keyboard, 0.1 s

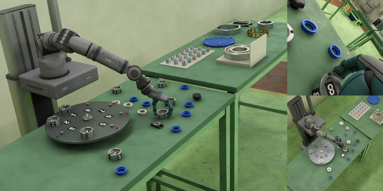R 13 763 1504, 0 100 0, 94 0 -33, 44, tips 13 8 105, 20 65 105, 5 65 105. Base. Camera 783, -4 41 91, 100 9 0

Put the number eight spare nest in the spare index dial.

> a4 r10 w1 q1 x15
